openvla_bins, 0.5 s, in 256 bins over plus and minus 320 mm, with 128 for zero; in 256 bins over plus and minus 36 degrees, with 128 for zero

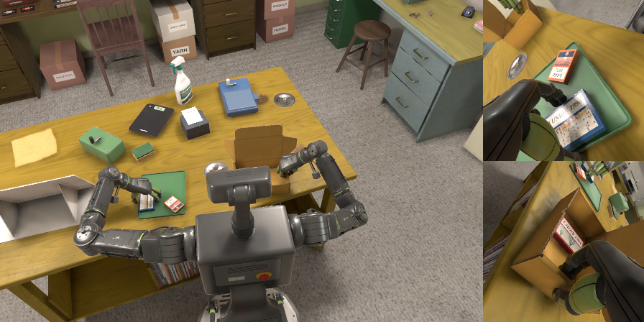R 199 59 1666, -1 42 91, -99 10 -5, 5, tips 15 36 124, 23 56 125, 7 56 125, -10 43 56, -22 41 51. L -413 170 1638, 2 59 81, -99 12 -6, 82, tips 15 2 124, 24 -95 126, 6 -96 125, -10 -40 66, -22 -39 60. Base. Camera 2125, -3 -65 -76

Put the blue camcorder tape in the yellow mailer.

128 128 128 128 128 128 0 128 128 128 128 128 128 128 128 128 128 128 128 128 128 128 128 128 128 128 128 128 173 128 126 128 128 130 128 128 131 128 128 128 128 128 128 128 128 128 128
